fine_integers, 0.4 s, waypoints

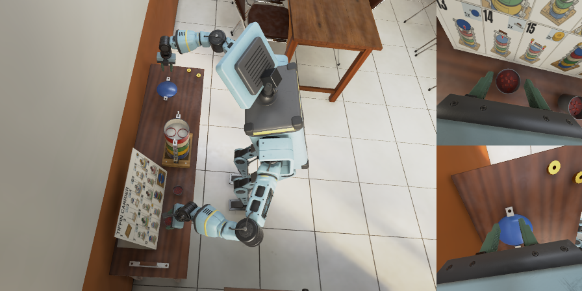R 618 -472 104, 0 0 -100, -100 -2 0, 40. L 497 462 45, 47 0 -88, 0 -100 0, 67. Base. Camera 383 841 1586, -7 -47 -88, -99 -4 10
61800,-47216,10409,-22431,21990,100,3997,49658,46208,4456,-30467,1,-7531,6682,0,0,0

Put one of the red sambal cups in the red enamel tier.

61810,-47205,10445,-22430,21990,103,3998,49661,46290,3137,-30465,-9,-7545,6682,1,12,2
